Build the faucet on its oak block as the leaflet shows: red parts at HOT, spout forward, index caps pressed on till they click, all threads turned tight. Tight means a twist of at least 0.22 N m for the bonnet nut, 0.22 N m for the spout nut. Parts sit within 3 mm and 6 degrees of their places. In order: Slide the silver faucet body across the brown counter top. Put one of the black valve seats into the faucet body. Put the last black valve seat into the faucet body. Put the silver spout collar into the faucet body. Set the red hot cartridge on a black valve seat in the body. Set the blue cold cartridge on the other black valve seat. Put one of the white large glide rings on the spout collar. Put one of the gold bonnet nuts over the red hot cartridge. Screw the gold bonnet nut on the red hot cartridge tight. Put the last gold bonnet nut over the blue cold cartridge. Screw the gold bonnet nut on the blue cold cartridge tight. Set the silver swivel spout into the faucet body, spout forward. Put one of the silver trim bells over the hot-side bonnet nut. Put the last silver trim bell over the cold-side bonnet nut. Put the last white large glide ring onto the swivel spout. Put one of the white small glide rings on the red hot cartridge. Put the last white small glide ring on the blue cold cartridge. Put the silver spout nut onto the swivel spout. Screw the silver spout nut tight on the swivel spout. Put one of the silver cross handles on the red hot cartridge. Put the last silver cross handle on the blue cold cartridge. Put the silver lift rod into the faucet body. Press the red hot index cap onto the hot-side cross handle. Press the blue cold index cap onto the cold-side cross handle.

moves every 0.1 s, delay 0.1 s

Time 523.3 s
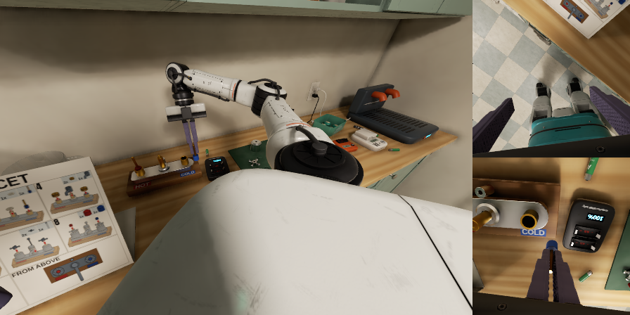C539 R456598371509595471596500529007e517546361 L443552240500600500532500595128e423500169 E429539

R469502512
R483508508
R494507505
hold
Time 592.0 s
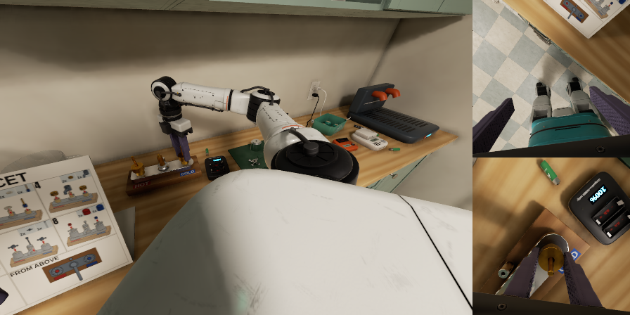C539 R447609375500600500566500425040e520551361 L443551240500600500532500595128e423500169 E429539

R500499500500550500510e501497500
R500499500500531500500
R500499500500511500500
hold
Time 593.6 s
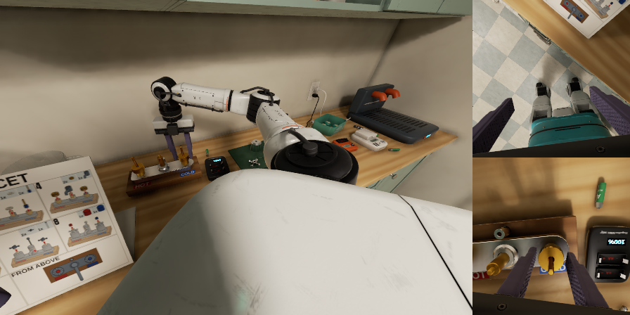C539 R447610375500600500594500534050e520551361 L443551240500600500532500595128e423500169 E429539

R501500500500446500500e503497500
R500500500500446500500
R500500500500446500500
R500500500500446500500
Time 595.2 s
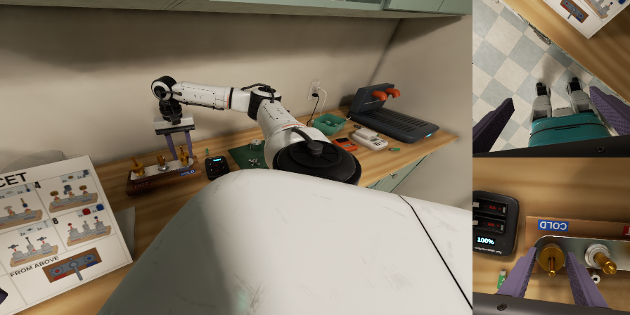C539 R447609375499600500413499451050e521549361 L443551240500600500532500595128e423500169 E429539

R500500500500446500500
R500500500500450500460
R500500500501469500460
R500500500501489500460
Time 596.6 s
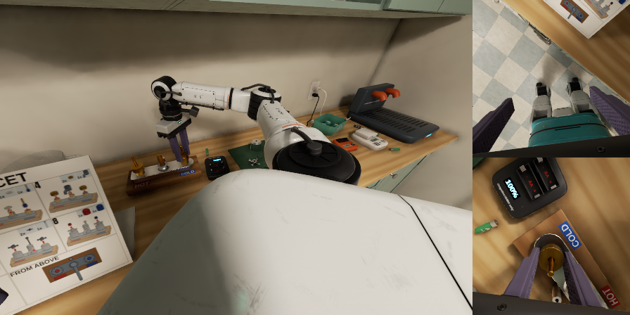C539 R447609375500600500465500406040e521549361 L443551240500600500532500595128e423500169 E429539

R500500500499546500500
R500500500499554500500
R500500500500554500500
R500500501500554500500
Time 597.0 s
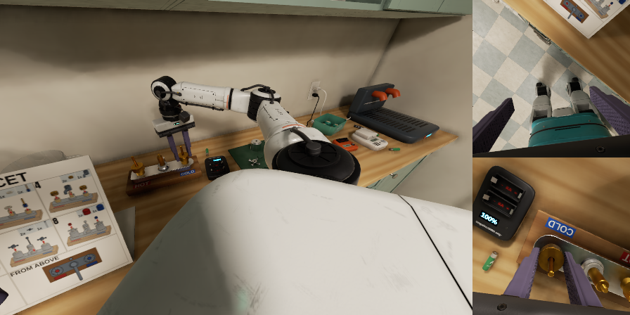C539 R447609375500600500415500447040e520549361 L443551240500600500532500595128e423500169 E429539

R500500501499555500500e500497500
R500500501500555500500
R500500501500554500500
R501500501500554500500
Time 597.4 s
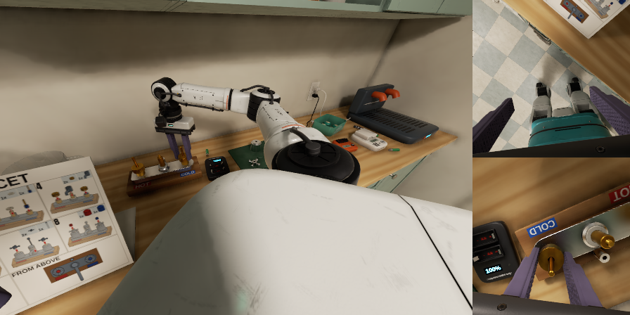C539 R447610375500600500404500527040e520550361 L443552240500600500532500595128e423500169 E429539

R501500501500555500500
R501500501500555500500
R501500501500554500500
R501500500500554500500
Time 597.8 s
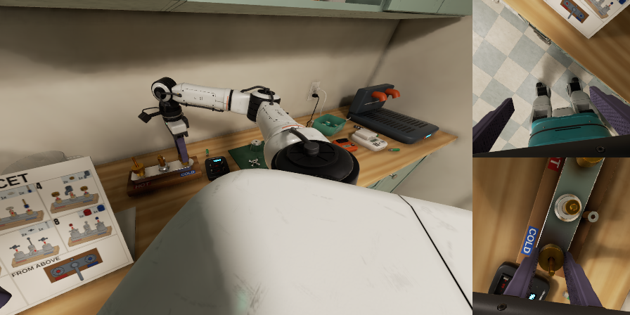C539 R447610375500600500464500593040e520550361 L443552240500600500532500595128e423500169 E429539

R501500500500555500500
R501500500500554500500
R501500500500554500500
R501500500500554500500e502498500
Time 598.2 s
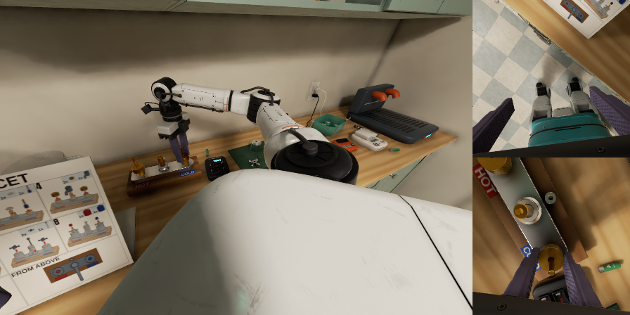C539 R447610375500600500544500590040e520551361 L443551240500600500532500595128e423500169 E429539

R501499500500554500500
R501499500499555500500
R501499499499555500500
R501499499500554500500
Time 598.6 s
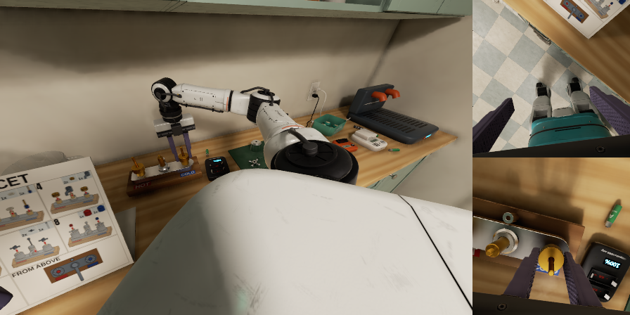C539 R447610375500600500596500527040e520551361 L443552240500600500532500595128e423500169 E429539

R501499499500554500500
R501499499500554500500
R500499499500554500500
R500499499500555500500e502498500
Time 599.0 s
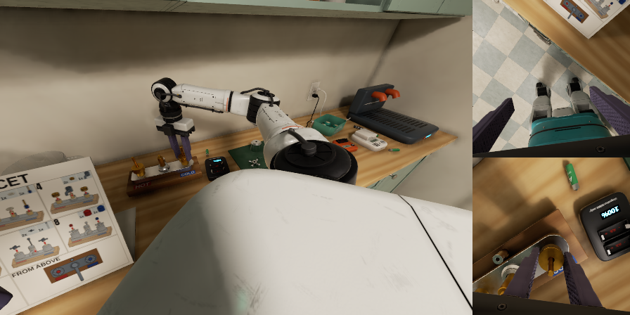C539 R447610375500600500586500448040e520552361 L443552240500600500532500595128e423500169 E429539

R500499499500555501500
R500499499500554501500
R500499500500550500510
R500499500500531500500
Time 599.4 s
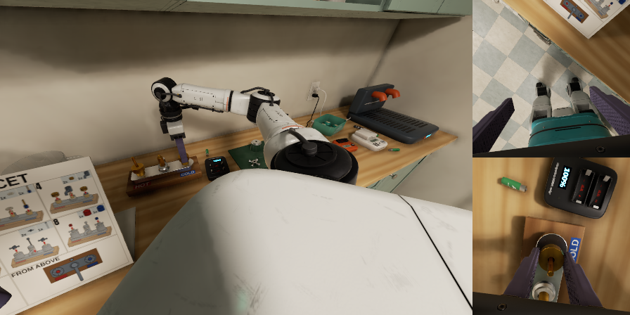C539 R447610375500600500530500405040e520551361 L443551240500600500532500595128e423500169 E429539

R500499500500511501500
hold
hold
hold
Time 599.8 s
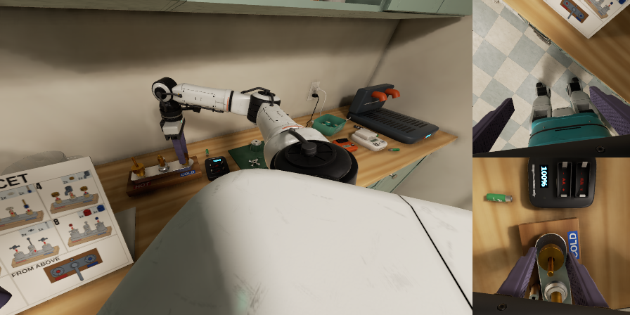C539 R447610375499600500512500401050e520551361 L443552240500600500532500595128e423500169 E429539

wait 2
R500500500500477500500
R500500500500454500500
R500500500500446500500
R500500500500446500500
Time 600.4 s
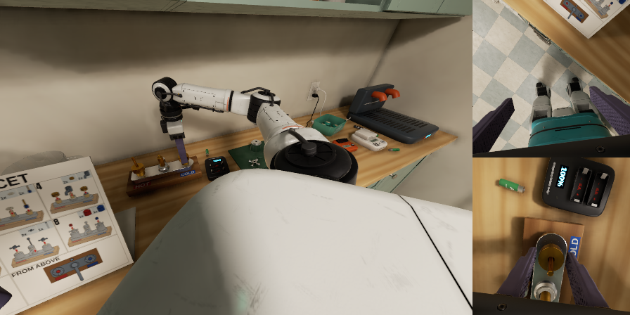C539 R447610375499600500554500416050e520551361 L443552240500600500532500595128e423500169 E429539

R500500500501446500500
R500500500501446500500e500495501
R500500500500446500500
R500500500500446500500
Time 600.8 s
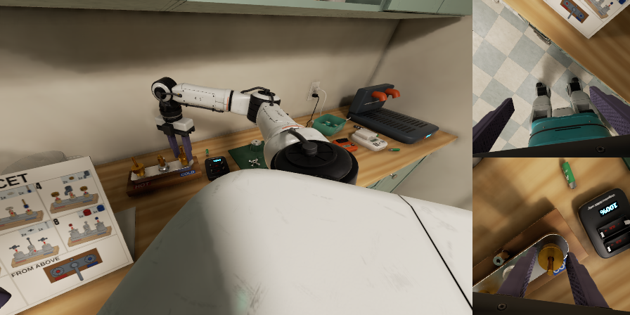C539 R447609375500600500596500472050e520550361 L443551240500600500532500595128e423500169 E429539

R500500500500446500500
R500500500500446500500
R500500500500446500500
R500500500500445500500
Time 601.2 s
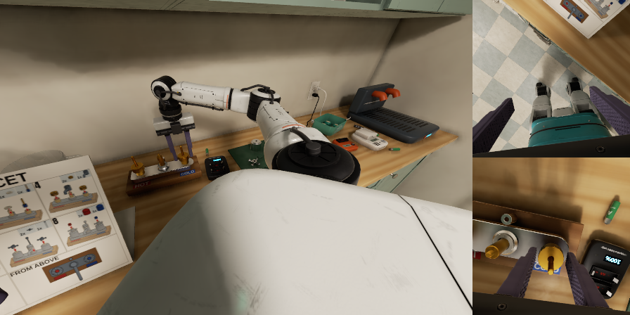C539 R447609375500600500586500552050e520550361 L443551240500600500532500595128e423500169 E429539

R500500500500445500500
R500500500500446500500
R500500500500446501500
R500500500500446501500
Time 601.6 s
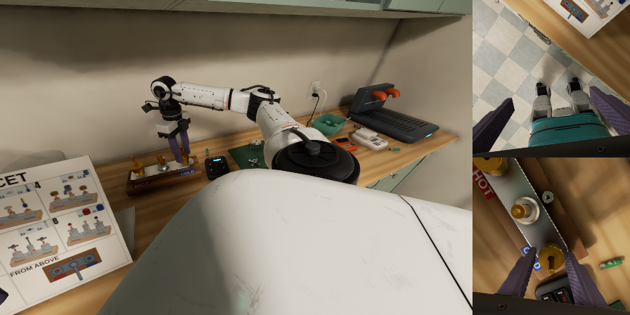C539 R447609375500600500519500598050e520550361 L443551240500600500532500595128e423500169 E429539

R500500500500446500500
R500500500500446500500
R500500500500446500500e501496500
R500500500501446500500
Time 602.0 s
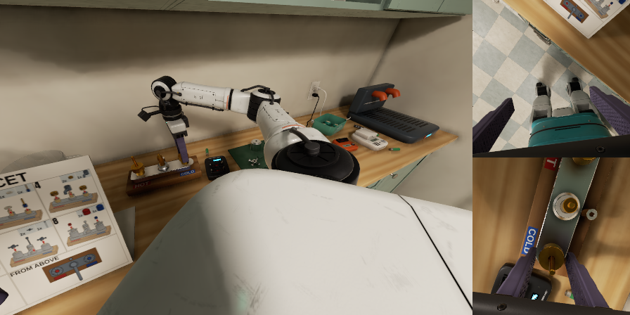C539 R447609375500600500441500581050e520550361 L443551240500600500532500595128e423500169 E429539

R500500500501446500500
R500501500500445500500
R500500500500445500500
R500500500500446500500
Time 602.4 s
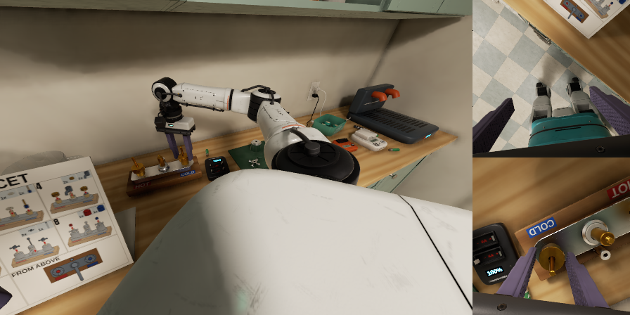C539 R447610375499600500400499500050e521550361 L443552240500600500532500595128e423500169 E429539

R500500500500446500500
R500500500500446500500
R500500500500446500500
R500500500501450500460
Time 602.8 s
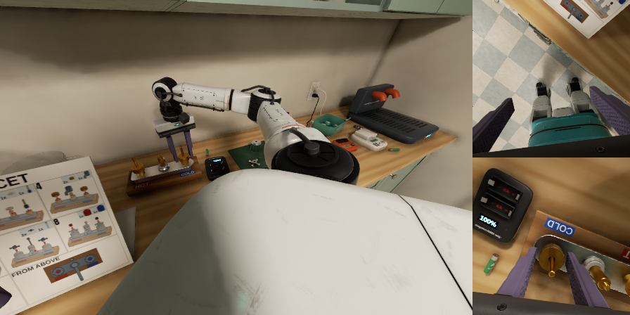C539 R447610375499600499432499427050e521550361 L443552240500600500532500595128e423500169 E429539

R500500500501469500460
R500500500500489500460
R500500500500498500460
R500500500500500500490
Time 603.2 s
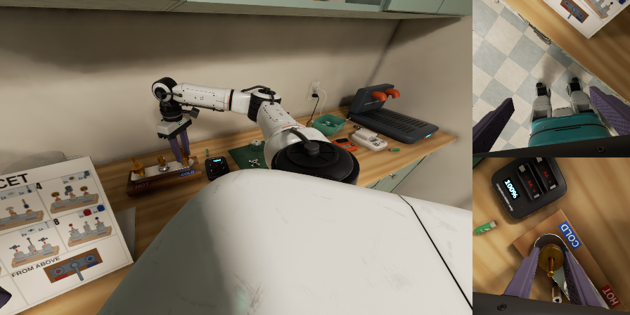C539 R447610375499600500465500406040e521550361 L443552240500600500532500595128e423500169 E429539

R500500500500501500490
R500500500500501500490
hold
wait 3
R500500500500523500500
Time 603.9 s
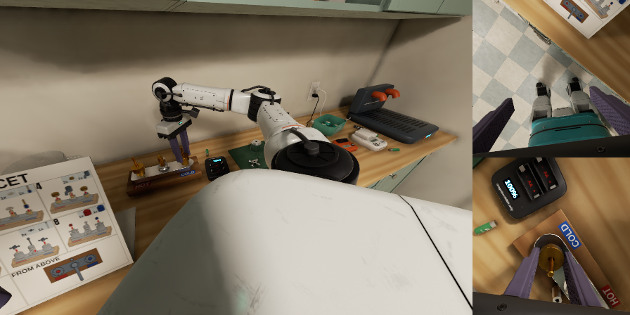C539 R447610375499600500464500407040e521550361 L443552240500600500532500595128e423500169 E429539

R500500500500546500500
R500500500500553500500e500498500
R500500500499554500500
R500500501499554500500
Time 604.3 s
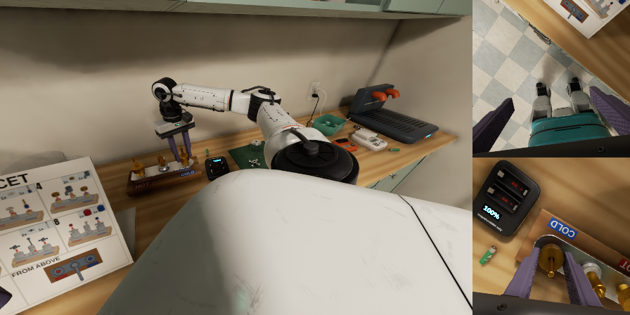C539 R447610375499600500421500439040e521550361 L443552240500600500532500595128e423500169 E429539

R500500501499554500500
R500500501500555500500
R500500501500555500500
R501500501500554500500
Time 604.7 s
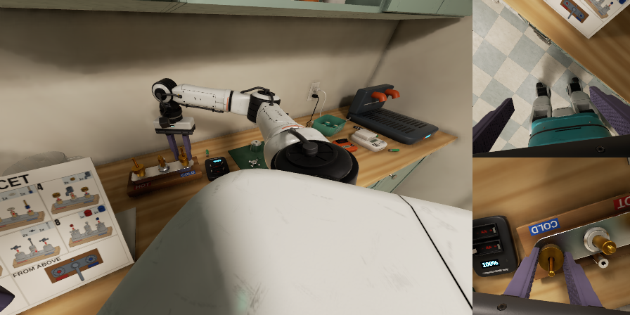C539 R447610375500600500401500517040e520551361 L443552240500600500532500595128e423500169 E429539

R501499501500554500500
R501499501500555500500e500496501
R501499501500555500500
R501499500500554500500
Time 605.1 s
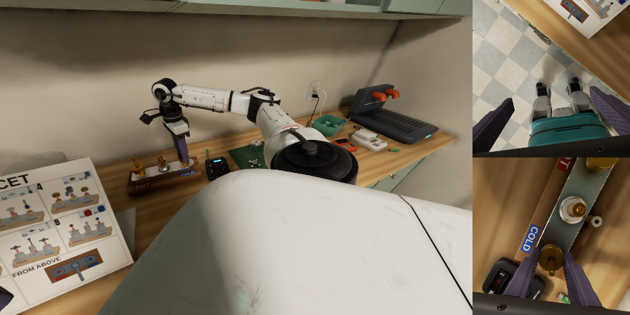C539 R447610375499600500455500589040e520550361 L443551240500600500532500595128e423500169 E429539

R501499500500554500500
R501499500500555500500
R501499500499555500500
R501499500499554500500
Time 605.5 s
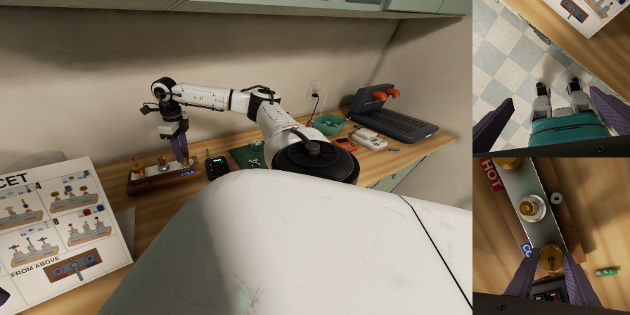C539 R447610375500600500525500597040e520550361 L443551240500600500532500595128e423500169 E429539

R501499500499554500500
R501499499499554500500
R501499499499554500500
R501499499500554500500
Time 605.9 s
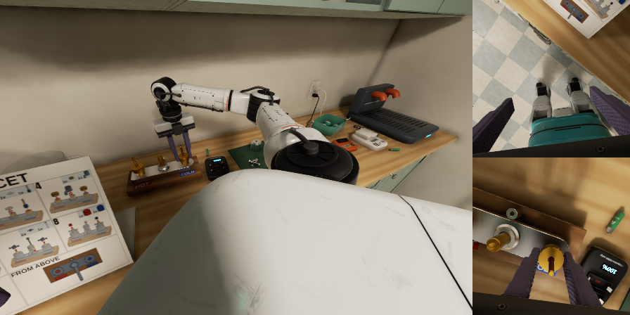C539 R447610375500600500593500538040e520551361 L443551240500600500532500595128e423500169 E429539

R501499499500555500500
R501499499500555500500e502498500
R500499499500554501500
R500499499500554501500
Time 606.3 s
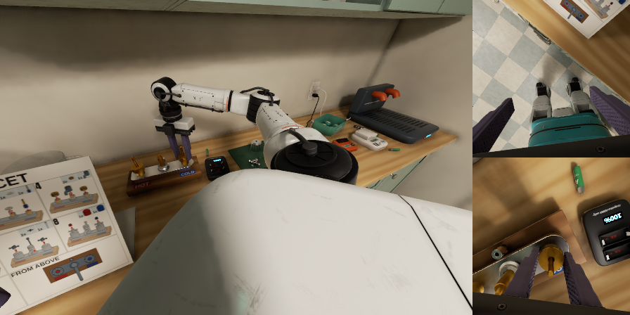C539 R447610375500600500594500466040e520551361 L443551240500600500532500595128e423500169 E429539

R500499499500554500500
R500499499500554500500
R500499500500550501510
R500499500500531501500
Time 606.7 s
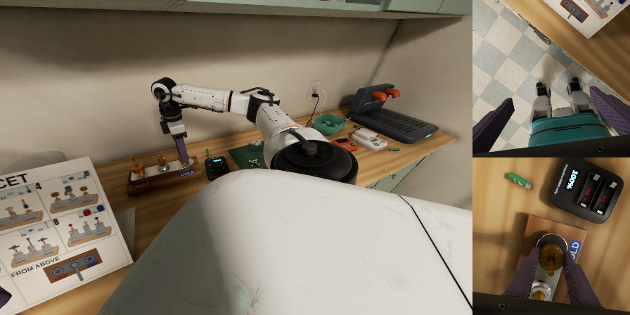C539 R447610375500600500539500408040e520551361 L443551240500600500532500595128e423500169 E429539

R500499500500511500500
hold
R500500500500500500500
hold
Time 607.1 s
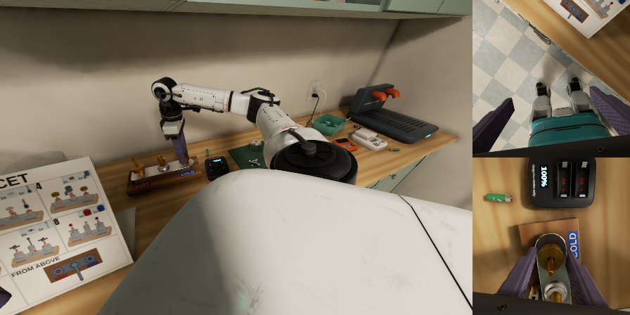C539 R447610375500600500512500401050e520552361 L443551240500600500532500595128e423500169 E429539

R500500500
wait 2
R500500500500478500500
R500500500500457500500
R500500500500450500500
R500500500500449500500e501497500
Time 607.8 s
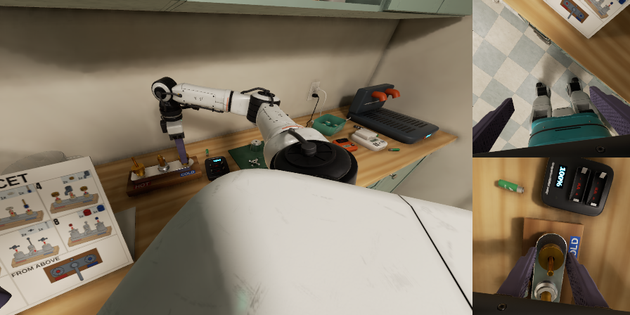C539 R447610375500600500543500410050e520552361 L443551240500600500532500595128e423500169 E429539

R500500500500449500500
R500500500501449500500
R500500500501449500500
R500500500500449500500
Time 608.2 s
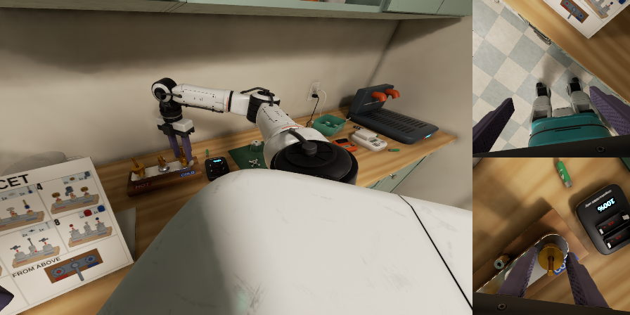C539 R447610375500600500597500475050e520551361 L443552240500600500532500595128e423500169 E429539

R500500500500449500500
R500500500500449500500
R500499500500449500500
R500500500500449500500
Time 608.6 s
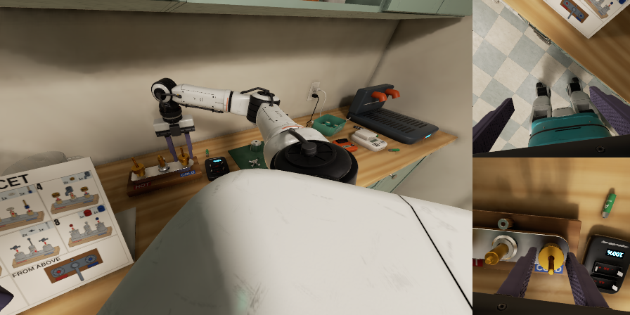C539 R447610375500600500591500542050e520551361 L443552240500600500532500595128e423500169 E429539

R500500500500449500500
R500500500500449500500
R500500500500449500500e500495501
R500500500500452500460
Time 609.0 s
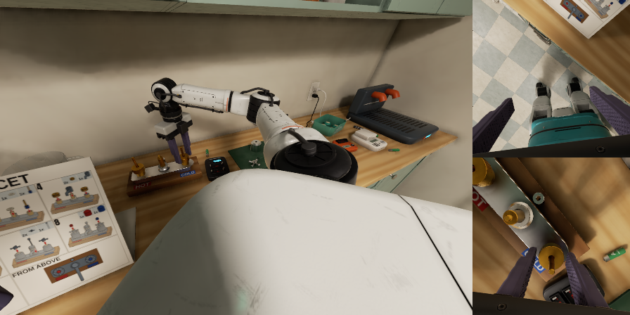C539 R447610375500600500526500597050e520551361 L443552240500600500532500595128e423500169 E429539

R500499500500470500460
R500500500500490500460
hold
R500500500499500500460
